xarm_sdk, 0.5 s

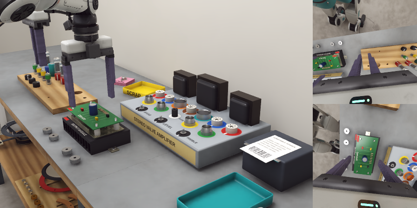R 433 120 940, 0 0 -100, 91 42 -1, 108. L 274 339 1001, 0 -1 -100, -43 90 -1, 25. Camera 467 -850 1288, 14 92 -36, 99 -16 -3
right.set_servo_cartesian([433.1, 120.4, 939.9, -179.7, 0.2, 114.9])
right.set_gripper_position(714)
left.set_servo_cartesian([274.3, 339.4, 1000.7, -179.6, 0.1, -154.7])
left.set_gripper_position(165)

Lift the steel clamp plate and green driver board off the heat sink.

right.set_servo_cartesian([433.3, 119.7, 910.4, -180.0, 0.0, 115.1])
left.set_servo_cartesian([274.6, 338.8, 1000.4, -179.7, 0.1, -154.8])
